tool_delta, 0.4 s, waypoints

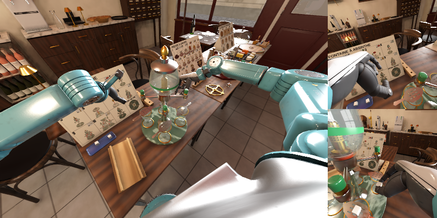R 81 392 472, -40 80 -45, -73 2 69, 4, tips 15 32 124, 16 59 126, 7 44 64. L -192 325 362, 36 86 35, 72 -2 -69, 25, tips 16 -19 106, 16 -74 108, 6 -44 74. Base. Camera 573, 0 74 67, 100 0 0

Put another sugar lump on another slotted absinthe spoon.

R516568538499497497496t502507498i501493498m500501500 L500500500500500500501t500500500i500500500m500500499 B500500500
